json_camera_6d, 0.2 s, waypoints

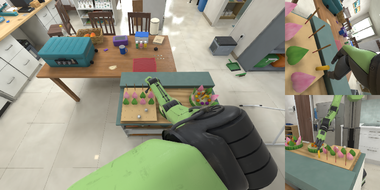R 78 -92 966, 34 30 89, -55 -71 45, 17, tips 15 23 124, 16 68 125, 6 43 74, -10 40 66. Base. Head -28 58. Camera 896, 0 -53 -85
{"arm": {"position": [0.078, -0.092, 0.966], "rotation": [-0.765, 0.639, 0.080, -0.546, -0.710, 0.445], "gripper": 0.017, "thumb": [0.015, 0.023, 0.124], "index": [0.016, 0.068, 0.125], "middle": [0.006, 0.043, 0.074], "ring": [-0.010, 0.040, 0.066]}, "base": [0.000, 0.000, 0.000], "head": [-0.490, 1.011]}

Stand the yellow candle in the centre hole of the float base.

{"arm": {"position": [0.078, -0.079, 0.988], "rotation": [-0.759, 0.647, 0.074, -0.557, -0.704, 0.441], "gripper": 0.012, "thumb": [0.016, 0.029, 0.123], "index": [0.016, 0.065, 0.125], "middle": [0.006, 0.043, 0.074], "ring": [-0.010, 0.040, 0.065]}, "base": [0.000, 0.000, 0.000], "head": [-0.485, 1.012]}
